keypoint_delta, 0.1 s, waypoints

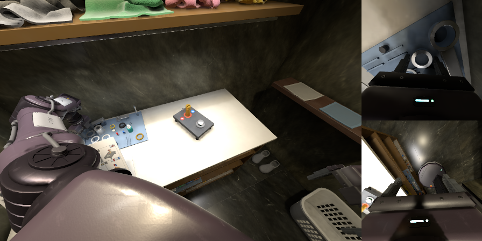R 409 395 44, 0 100 0, 3 0 -100, 110. L -601 665 446, -1 100 -1, 16 1 99, 62. Base. Camera 689, 0 77 64, 100 0 0

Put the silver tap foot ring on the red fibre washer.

R500500500500500499501500499 L499500501496499459508499538 B500500500
